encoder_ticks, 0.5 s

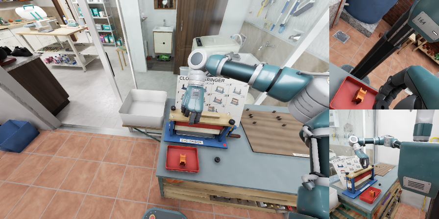R joints 101 29 -99 86 133 -104 -117, 455 -64 248, 0 2 -100, -100 6 0, 18, tips 15 29 124, 24 61 125, 6 62 125, -10 43 56, -22 42 51. Torso joints 779. Base. Camera 135 8 622, 69 10 -72, 14 -99 0
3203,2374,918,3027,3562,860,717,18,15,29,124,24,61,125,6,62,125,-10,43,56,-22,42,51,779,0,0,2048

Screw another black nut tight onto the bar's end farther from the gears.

3248,2092,820,2821,3462,742,256,3,16,41,121,23,55,123,6,56,123,-10,43,56,-21,42,51,780,0,0,2048
